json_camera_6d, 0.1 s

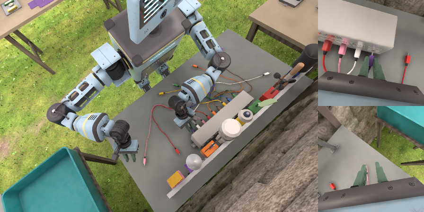R -144 272 828, 13 80 59, -99 5 14, 26. L 183 131 928, 45 68 58, -77 63 -14, 13. Base. Camera 972, -16 -40 -90
{"right": {"position": [-0.144, 0.272, 0.828], "rotation": [-0.082, 0.601, -0.795, -0.988, 0.053, 0.142], "gripper": 0.026}, "left": {"position": [0.183, 0.131, 0.928], "rotation": [0.457, 0.384, -0.802, -0.768, 0.626, -0.138], "gripper": 0.013}, "base": [0.000, 0.000, 0.000]}

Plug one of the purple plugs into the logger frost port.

{"right": {"position": [-0.145, 0.272, 0.828], "rotation": [-0.082, 0.601, -0.795, -0.988, 0.053, 0.142], "gripper": 0.026}, "left": {"position": [0.187, 0.136, 0.925], "rotation": [0.456, 0.383, -0.803, -0.768, 0.625, -0.138], "gripper": 0.000}, "base": [0.000, 0.000, 0.000]}
